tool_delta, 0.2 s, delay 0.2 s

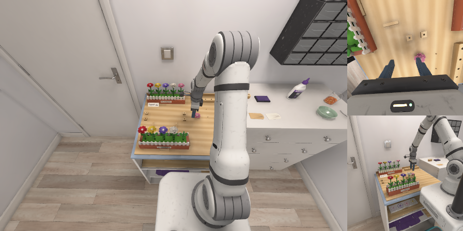R 133 656 560, 0 100 -1, 14 1 99, 60. Base. Head 2 51. Camera 793, 0 78 63, 100 0 0

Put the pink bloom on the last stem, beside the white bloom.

R465559551500500519500 B500500500 E499500
